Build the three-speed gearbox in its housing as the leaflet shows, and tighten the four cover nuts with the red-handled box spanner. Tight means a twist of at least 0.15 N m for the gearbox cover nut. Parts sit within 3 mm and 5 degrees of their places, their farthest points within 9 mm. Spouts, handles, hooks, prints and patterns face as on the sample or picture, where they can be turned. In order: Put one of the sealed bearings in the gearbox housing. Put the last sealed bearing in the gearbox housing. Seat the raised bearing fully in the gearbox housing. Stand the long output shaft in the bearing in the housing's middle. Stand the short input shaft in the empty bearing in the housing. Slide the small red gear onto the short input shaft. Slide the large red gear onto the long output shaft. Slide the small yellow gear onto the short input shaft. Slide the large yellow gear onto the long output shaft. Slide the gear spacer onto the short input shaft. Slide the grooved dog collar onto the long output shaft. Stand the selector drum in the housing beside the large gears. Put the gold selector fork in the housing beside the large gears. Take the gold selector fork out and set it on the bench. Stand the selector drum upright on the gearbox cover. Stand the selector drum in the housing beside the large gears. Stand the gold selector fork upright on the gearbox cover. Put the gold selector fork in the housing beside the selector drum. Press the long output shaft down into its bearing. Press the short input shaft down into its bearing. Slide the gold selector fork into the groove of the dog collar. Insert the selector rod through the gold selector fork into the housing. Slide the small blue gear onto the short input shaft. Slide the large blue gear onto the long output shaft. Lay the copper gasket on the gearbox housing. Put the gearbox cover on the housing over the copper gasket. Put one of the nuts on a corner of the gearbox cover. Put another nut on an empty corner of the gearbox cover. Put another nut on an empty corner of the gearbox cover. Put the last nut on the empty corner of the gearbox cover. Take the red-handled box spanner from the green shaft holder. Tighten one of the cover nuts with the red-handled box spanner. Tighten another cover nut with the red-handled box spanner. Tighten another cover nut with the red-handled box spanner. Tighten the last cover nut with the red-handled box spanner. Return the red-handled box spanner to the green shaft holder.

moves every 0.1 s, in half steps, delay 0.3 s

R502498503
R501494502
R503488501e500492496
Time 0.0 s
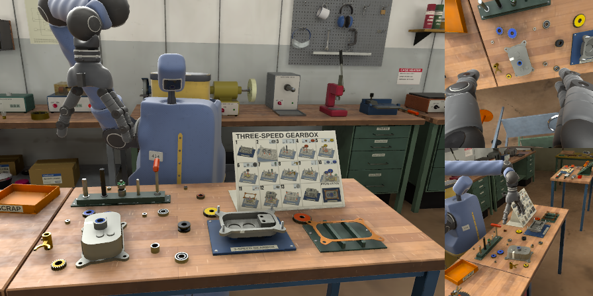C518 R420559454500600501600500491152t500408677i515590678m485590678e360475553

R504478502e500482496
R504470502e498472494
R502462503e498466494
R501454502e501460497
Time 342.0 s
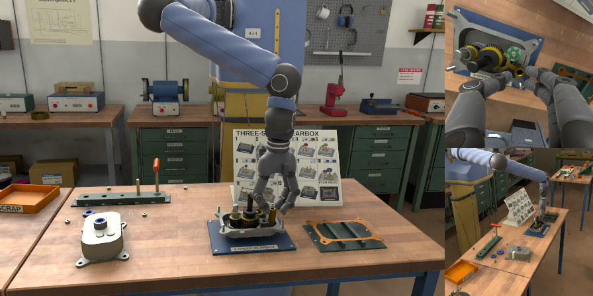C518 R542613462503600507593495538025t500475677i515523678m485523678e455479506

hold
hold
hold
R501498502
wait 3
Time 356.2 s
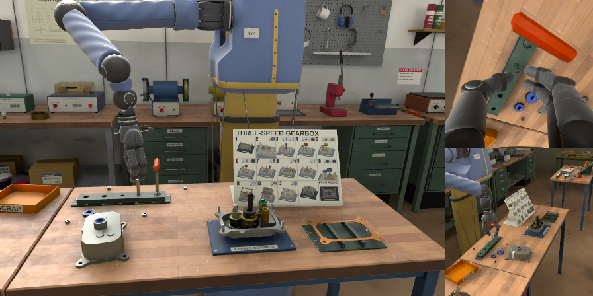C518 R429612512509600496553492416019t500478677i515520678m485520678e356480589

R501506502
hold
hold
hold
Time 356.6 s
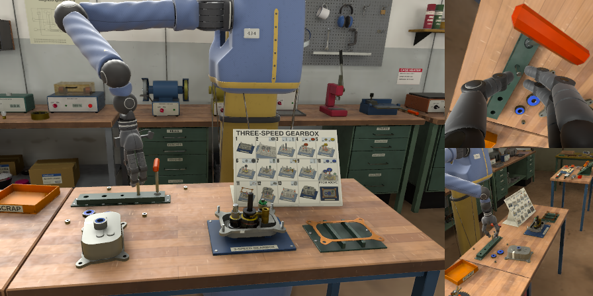C518 R429616512509600496553492416019t500478677i515520678m485520678e357481588

hold
Rt500505500i500496500m500495500
Ri500495500
Rt500506500i500495500m500495500
Rt500506500i500495500m500494500
Rt500505500i500495500m500495500
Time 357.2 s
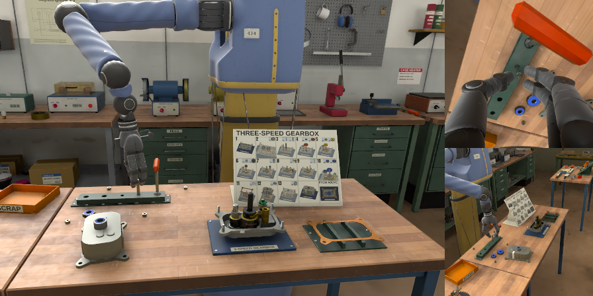C518 R429616512509600496553492416015t500481677i515519678m485518678e357481588

Rt500506500i500495500m500494500
Rt500501500i500499500m500494500
Rt500503499i500497499m500498499
Rt500506497i500494497m500497498
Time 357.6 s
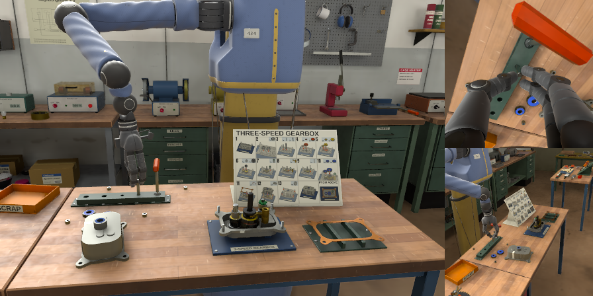C518 R429616512509600496553492416003t500487677i515513678m485512678e357481588

Rt500510495i500492496m500496497
hold
Rt500509496i500491496m500496498
Ri500490497
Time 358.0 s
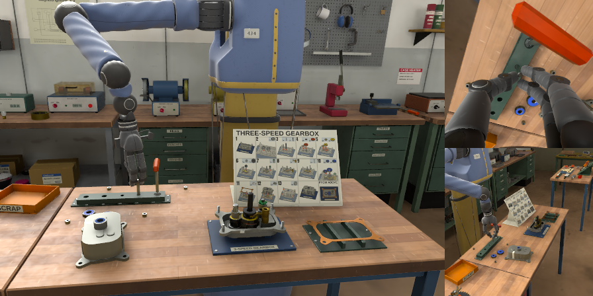C518 R429616512509600496553492416000t500489677i515513678m485507677e357481588

hold
hold
R501486502
R501476502
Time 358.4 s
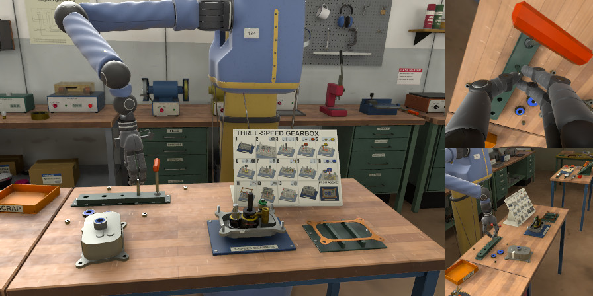C518 R429616512509600496553492416000t500490676i515513678m485505675e357481588

R501472502
R503472501
R507464488500498500500
R514456470500496500500
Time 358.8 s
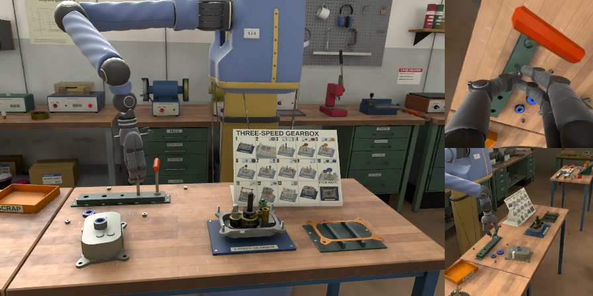C518 R429613512509600496553492416000t500490676i515513678m485504675e356481589

R530454436500494500500e524484444
R545458407500494500500
R562460389500492500500
R571468392501490502500
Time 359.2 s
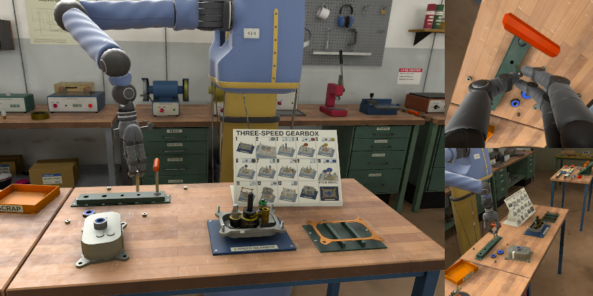C518 R430606508509599496555491417000t500490676i515513679m485504675e357479588

R580470396500490500500t500507497i500489495e570494391
R587472403500490500500e574490397
R593474411498488501500
R599476417498488501500
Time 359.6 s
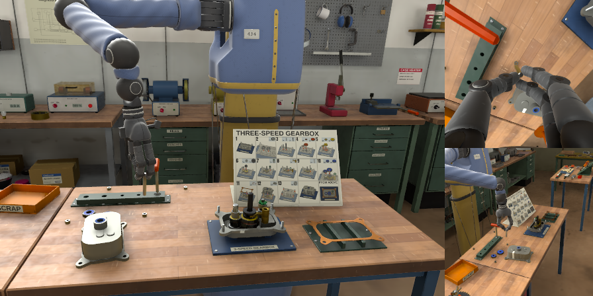C518 R444599484510599497560492421000t500490676i515513679m485504675e367477568

R604480425498488501500
R612478430498488501500
R619478437498488501500e597490418
R623478447498488501500
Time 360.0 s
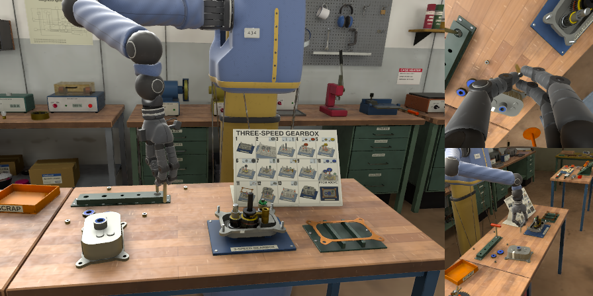C518 R464594464510600498567492426000t500490676i515513678m485504675e384475546

R627476461497488499500
R627478475497488499500e589500442
R630478492499490498500e590496444
R631480508500492500500
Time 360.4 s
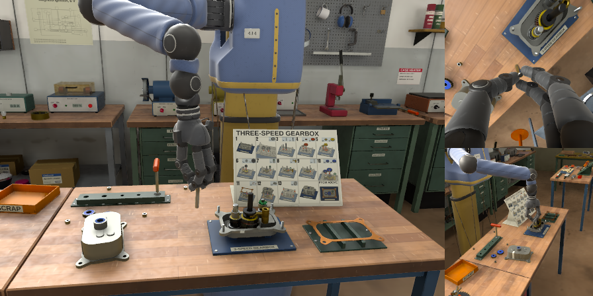C518 R490591451510600499573492433000t500490676i515513678m485504675e405474528

R627482530497492499500
R615490549497492499500
R581502548
R547514539
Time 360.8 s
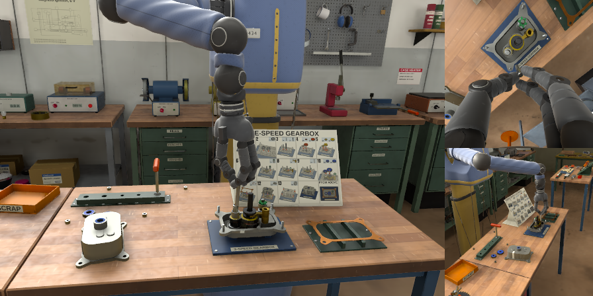C518 R517587450510600499578492438000t500490676i515513678m485504675e424472517

R520520523
R505516508
R501510502
Re516460495
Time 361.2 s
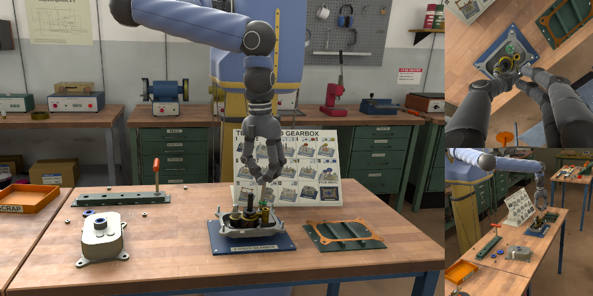C518 R533589459510599498580491440000t500490676i515513678m485504675e433475513

Re515458493
Re513456491
R502496503
Re515458493
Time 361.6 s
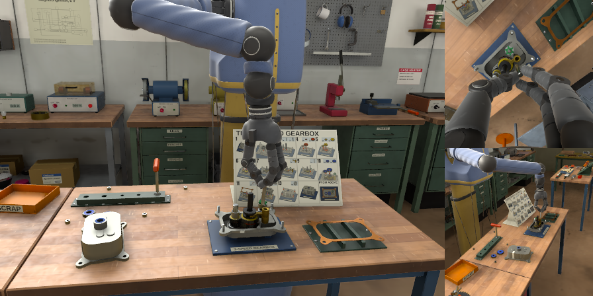C518 R533591459510599499580491440000t500490676i515513678m485504675e433477513

Re516458495
Re516458495
Re516458495
Re516458495
Re512456492
R500496504
hold
R502498506503500501500
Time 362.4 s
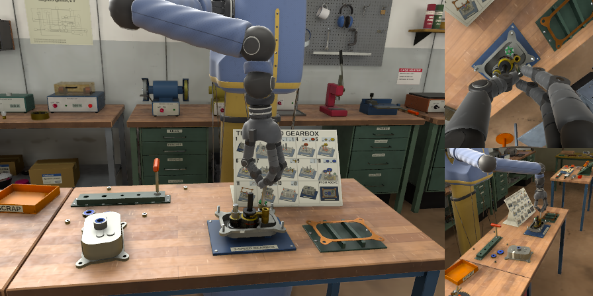C518 R533591459510599499580491440000t500490676i515513678m485504675e433477513

hold
R501498502500500500500
R505502508499500498500
R515510524501500494500
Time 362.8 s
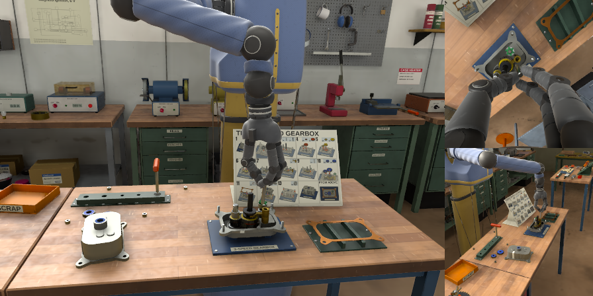C518 R532591460510599499580491440000t500490676i515513678m485504675e434471512

R517514527
R510514515501500497500
R505508504502500499500
R501502502
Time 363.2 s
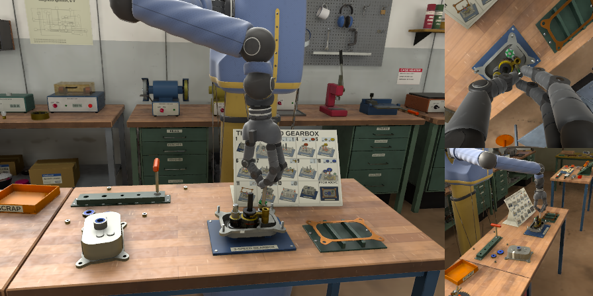C518 R534592461512599500580490440000t500490676i515513678m485504675e433473513

hold
hold
hold
R501498502
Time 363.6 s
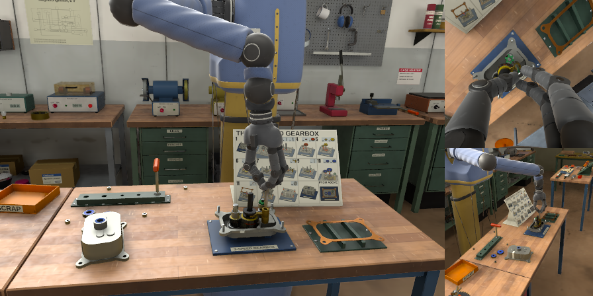C518 R535595463513599501579490440000t500490676i515513678m485504675e433475513

R503500501
R503502501
R502506503
R502508503
R502508503
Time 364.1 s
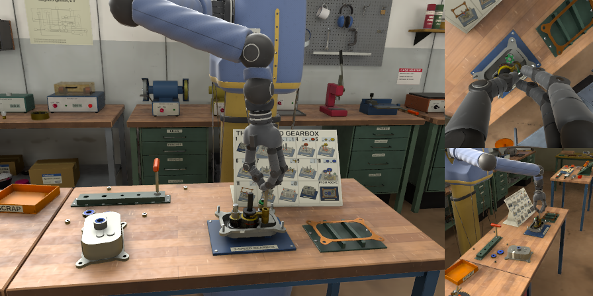C518 R535595463513599501579490440000t500490676i515513678m485504675e433475513

R502496503
Rt500506498i500488495
hold
hold
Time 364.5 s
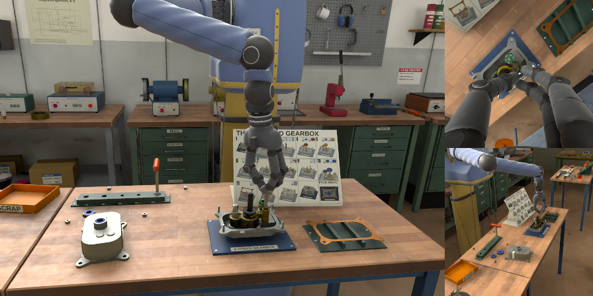C518 R535596463513599501579490440000t500490676i515513678m485504675e433476513

hold
hold
hold
R501494502
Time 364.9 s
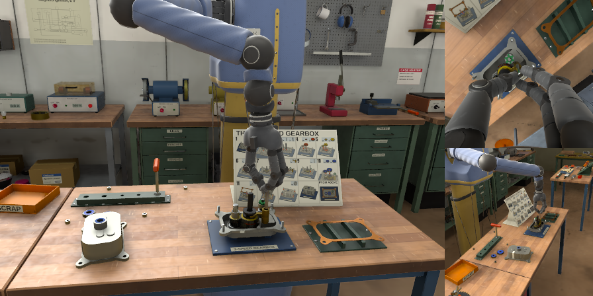C518 R535596463513599501579490440000t500490676i515513678m485504675e433476513

hold
R503494505
hold
R502500503
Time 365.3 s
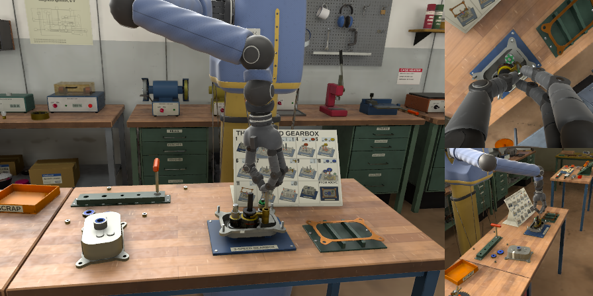C518 R535596463513599501579490440000t500490676i515513678m485504675e433476513

R502506503
R502510503
R501496502
hold
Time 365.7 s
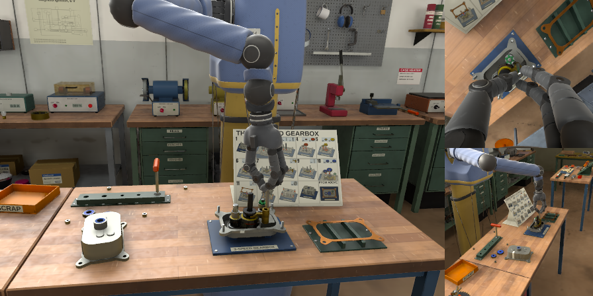C518 R535596463513599501579490440000t500490676i515513678m485504675e433476513

hold
R502498503
hold
hold
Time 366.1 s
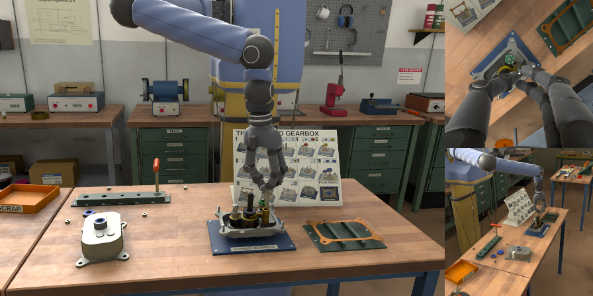C518 R535596463513599501579490440000t500489676i515512677m485504675e433476513

hold
R502496503
R501494502
R502492499498500501500
R501494497
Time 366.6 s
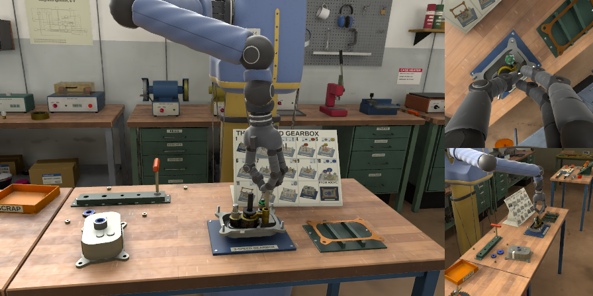C518 R535596463513599501579490440000t500489676i515512677m485504675e433476513

R500500500
R500504500
R501508502
R502510503
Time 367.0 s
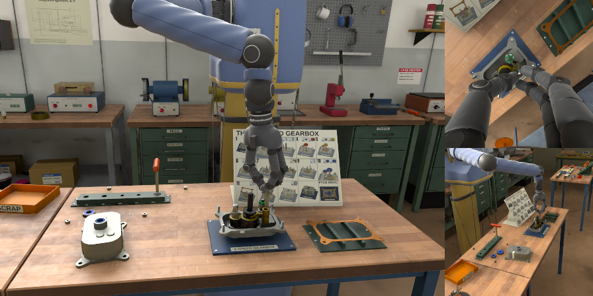C518 R535595463513599500579490440000t500489676i515512677m485504675e433476513

R502496503
Ri500490497m500499500
hold
hold
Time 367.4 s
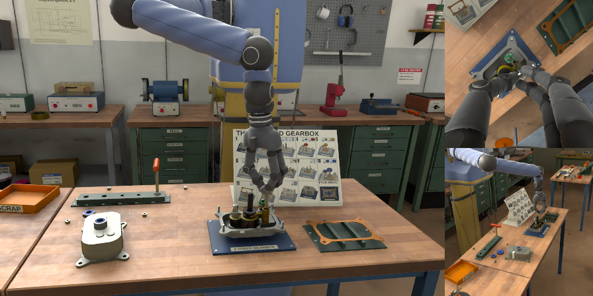C518 R534596463513599500579490440000t500490676i515512677m485504675e433476513

hold
hold
hold
R502496503
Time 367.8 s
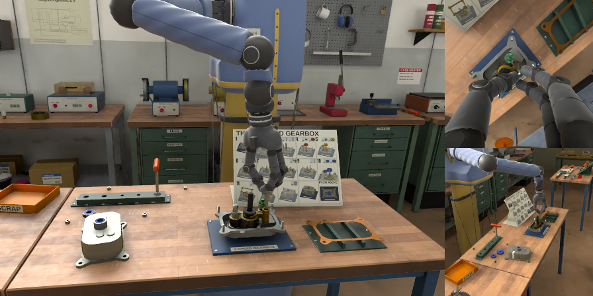C518 R535596462513599500579490440000t500489676i515512678m485504676e433476513

R502494503
R504492502
R507492503
R505498504
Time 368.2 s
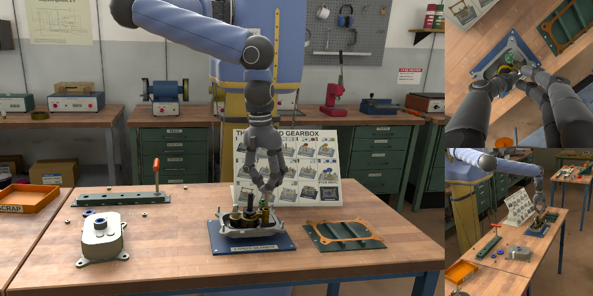C518 R535596463513599500579490440000t500489676i515512678m485504676e433476513

R502506503
R501510502
R502508503
R502496503
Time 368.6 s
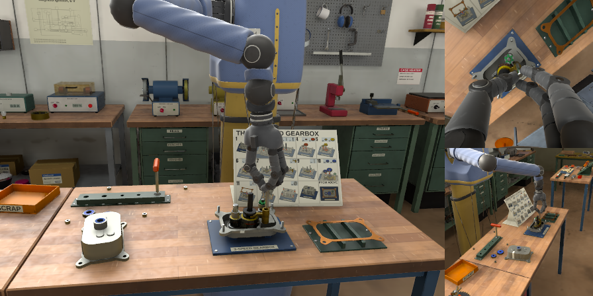C518 R535596463513599500579490440000t500489676i515512678m485504676e434476513

hold
hold
hold
hold
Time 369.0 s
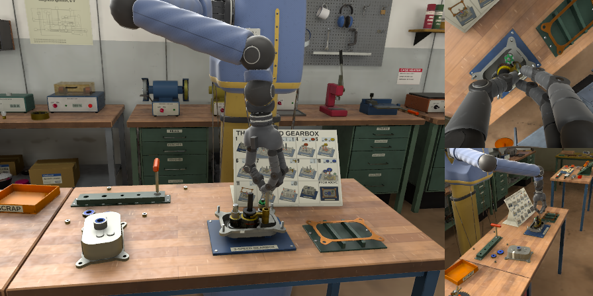C518 R535596463513599500579490440000t500490676i515512678m485504676e434477513

hold
R502496503
R502494503
R500492504502500499500
R497492507
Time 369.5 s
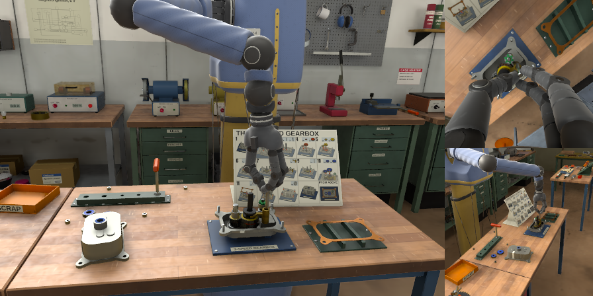C518 R535596463513599500579490440000t500490676i515512678m485504676e434477513

R496496505
R499504503
R502508503
R502508503
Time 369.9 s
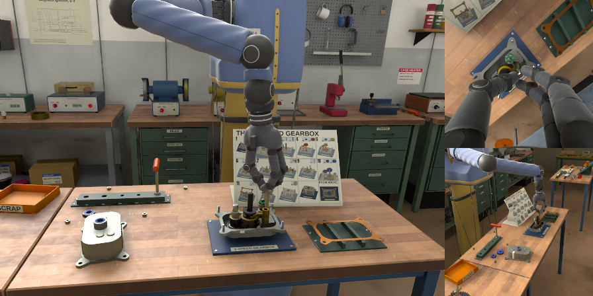C518 R535595463513599501579490440000t500490676i515512678m485504676e433476513

R501496502
R501496502
hold
R502498503
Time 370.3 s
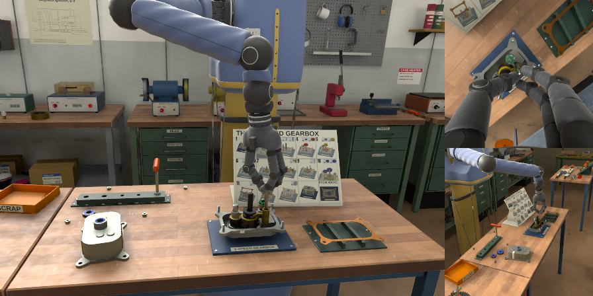C518 R534596463513599501579490440000t500490676i515512678m485504676e433477513

Ri500489495
hold
hold
R502496503
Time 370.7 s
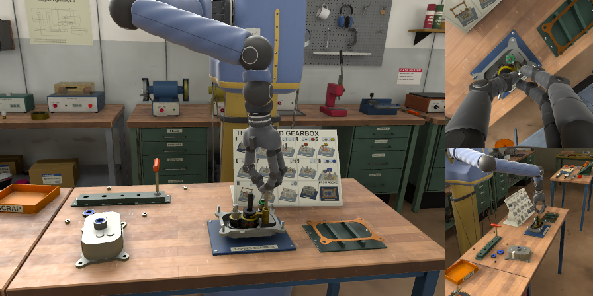C518 R534596463513599501579490440000t500490676i515512678m485504676e433477513

R502494503
R506492501
R510492501
R508498502
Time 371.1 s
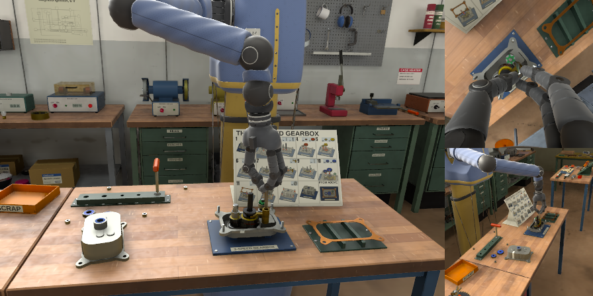C518 R534596463513599501579490440000t500490676i515512678m485504676e433477513

R504504502
R501508502
R501508502
R502496503
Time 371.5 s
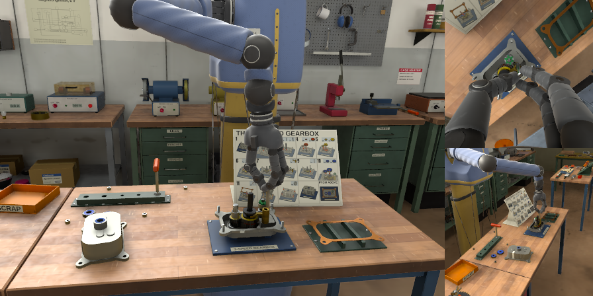C518 R535596463513599501579490440000t500490676i515512678m485504676e433477513

hold
hold
hold
hold
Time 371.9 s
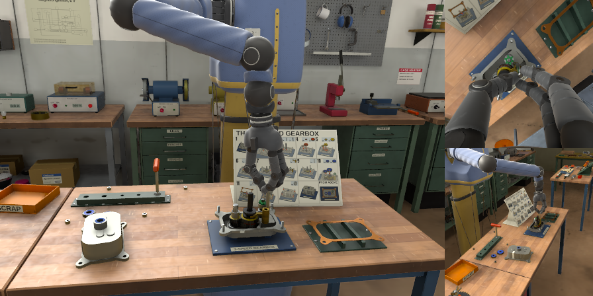C518 R535596463513599501579490440000t500490676i515512677m485504676e433477513

hold
hold
R501494502
R501492502498500501500
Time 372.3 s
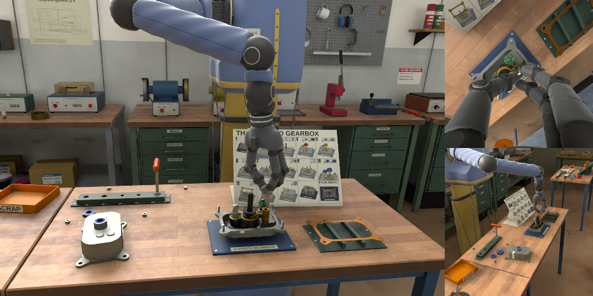C518 R535596463513599501579490440000t500490676i515512677m485504676e433477513

R498492501
R494494502
R494498502
R498504501
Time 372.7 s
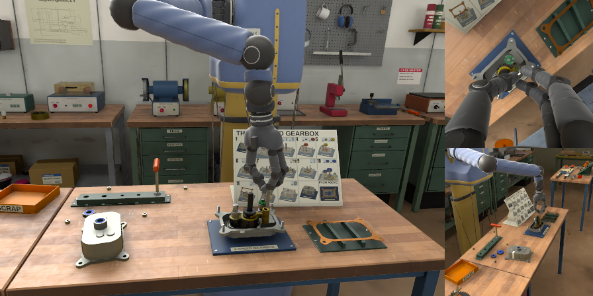C518 R535596463513599501579490440000t500490676i515512677m485504676e433477513

R501508502
R504508502
R502496503
hold
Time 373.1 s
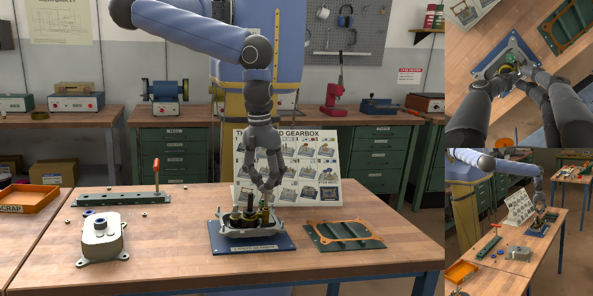C518 R534596463513599500579490440000t500490676i515512677m485504676e432477513

R501498502
hold
hold
hold
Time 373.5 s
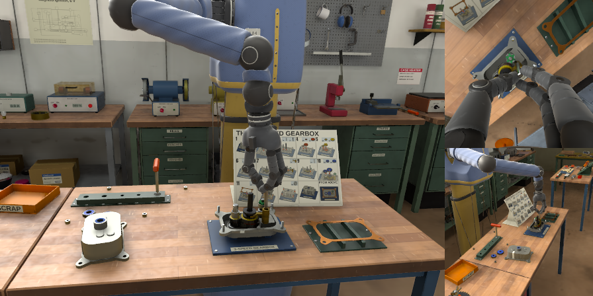C518 R534596463513599500579490440000t500490676i515512677m485504676e432478513

hold
R502496503
R502494503
R506492506
R507490507
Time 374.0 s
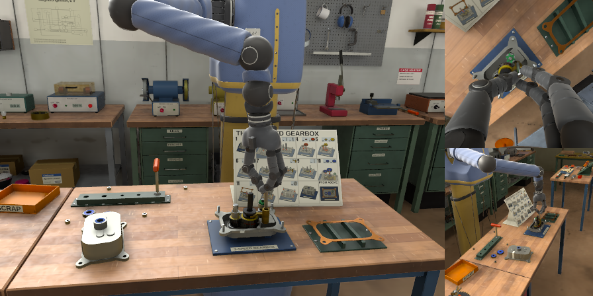C518 R534596463513599500579490440000t500490676i515512677m485504676e432478513

R507496507
R503504505
R502510503
R501510502
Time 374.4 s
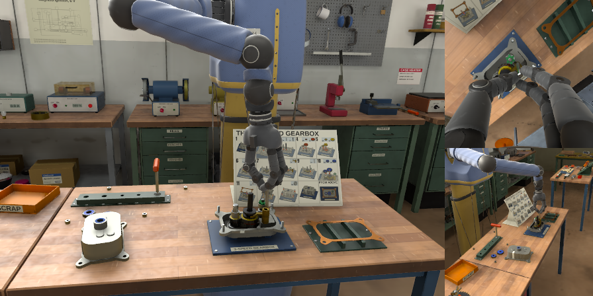C518 R535595464513599500580490440000t500489676i515512677m485504676e433477513

R501496502
hold
hold
hold
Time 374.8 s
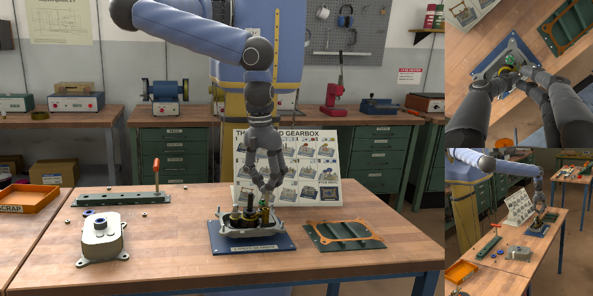C518 R535597464513599500579490440000t500490676i515512677m485504676e433478513

hold
hold
hold
R502496503
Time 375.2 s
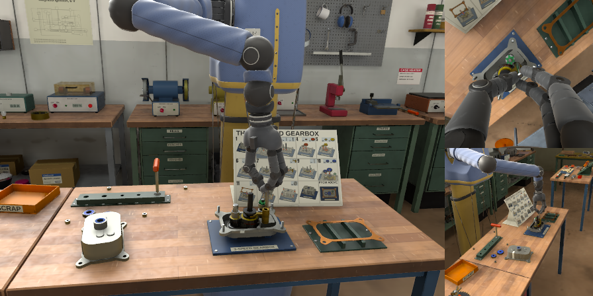C518 R535596464513599500579490440000t500489676i515512677m485504676e433478513

R501494502
R503492498
R503490493
R504494495
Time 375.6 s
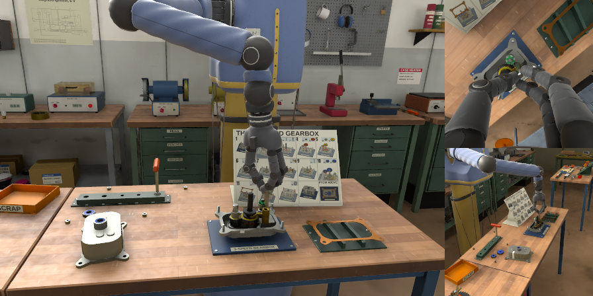C518 R535596464513599500579490440000t500489676i515512677m485504676e433478513

R502502499
R501508502
R501508502
R502496503
